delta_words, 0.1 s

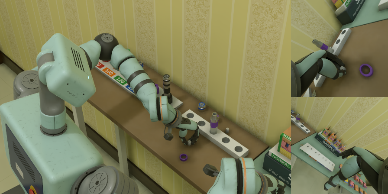R 208 908 632, 0 100 0, 82 0 57, 81, tips 13 -10 103, 18 89 104, 3 90 105. L 86 1219 1104, 0 100 0, -94 0 -33, 7, tips 12 -30 104, 20 -50 105, 5 -48 104. Base. Camera 1237, -3 67 74, 100 5 0

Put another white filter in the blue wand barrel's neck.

R right 0 tipaway 0 L left 3 up 8 away 3 close 7t501497499i499502499m500502500 B500500500
